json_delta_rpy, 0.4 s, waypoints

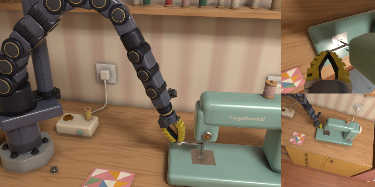R 299 381 104, 24 30 -92, 81 46 36, 0. Camera 808 -86 589, -75 49 -44, 55 83 0

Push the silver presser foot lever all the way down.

{"arm": {"position": {"x": -17.2, "y": -22.8, "z": 52.5}, "rotation": {"roll": -0.5, "pitch": 0.5, "yaw": 0.0}, "grip": 0.45}}
